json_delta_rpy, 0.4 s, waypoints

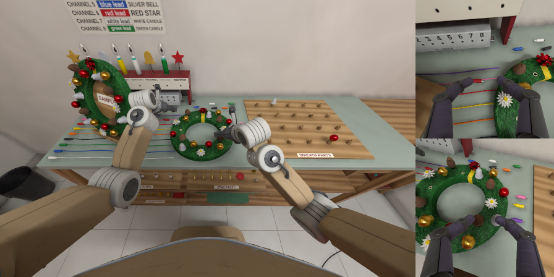R 504 -78 100, 67 17 -72, 25 -97 1, 38, tips 0 -27 146, 0 27 146. L 652 204 97, 69 -4 -72, -5 -100 0, 44, tips 0 31 146, 0 -30 146. Base. Head 0 50. Camera 101 0 541, 64 0 -77, 0 -100 0

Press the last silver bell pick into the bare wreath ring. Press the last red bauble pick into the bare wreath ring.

{"right": {"position": {"x": -0.8, "y": 2.3, "z": 0.5}, "rotation": {"roll": -0.1, "pitch": 0.0, "yaw": 0.0}, "grip": 0.31, "thumb": {"thumb_x": 0.0, "thumb_y": 0.3, "thumb_z": 0.1}, "index": {"index_x": 0.0, "index_y": -0.4, "index_z": 0.1}}, "left": {"position": {"x": -0.8, "y": 2.0, "z": -0.1}, "rotation": {"roll": -0.1, "pitch": 0.0, "yaw": 0.0}, "thumb": {"thumb_x": 0.0, "thumb_y": 0.5, "thumb_z": -0.2}, "index": {"index_x": 0.0, "index_y": -0.4, "index_z": 0.1}}, "base": {"forward": 4.1, "left": -5.6, "turn_left": -0.7}}
